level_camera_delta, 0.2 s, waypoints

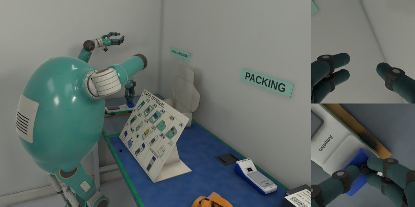R -161 577 1588, 0 100 0, 36 0 93, 8, tips 0 -13 146, 12 13 146, -12 12 147. L -238 168 1737, 78 -23 58, -61 -46 64, 33, tips 0 26 146, 12 -24 147, -12 -25 147. Base. Camera 659, 1 35 94, 100 -4 0

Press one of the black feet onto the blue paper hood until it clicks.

R500497500500499500505t500497500i500503500m500503500 L499500501500500500499t500499500i500500500m500500500 B500500500
